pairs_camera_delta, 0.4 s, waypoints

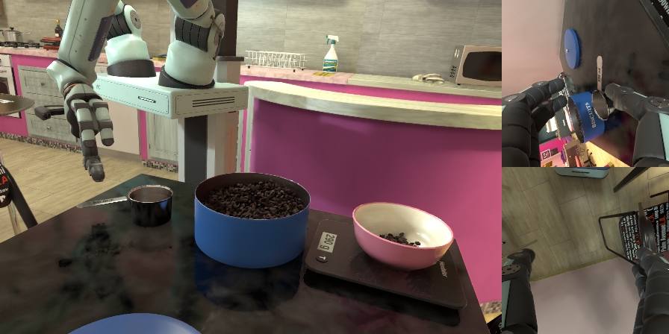R -677 -195 722, -6 94 33, 74 27 -62, 152, tips 0 -92 177, 15 90 178, -15 90 178. L -280 -22 633, 45 69 -57, -28 72 64, 62, tips 0 43 176, 15 -41 178, -15 -41 178. Camera 1074, 6 -94 -33

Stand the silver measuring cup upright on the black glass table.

R: position x=+0 y=+0 z=+0 rotation rx=-0.1 ry=+0.0 rz=+0.0 index index_x=+0 index_y=+0 index_z=+0 middle middle_x=+0 middle_y=+0 middle_z=+0 | L: position x=-6 y=-44 z=-1 rotation rx=+0.0 ry=-0.2 rz=-0.3 grip=+1 thumb thumb_x=+0 thumb_y=+1 thumb_z=+0 index index_x=+0 index_y=+0 index_z=+0 middle middle_x=+0 middle_y=+0 middle_z=+0
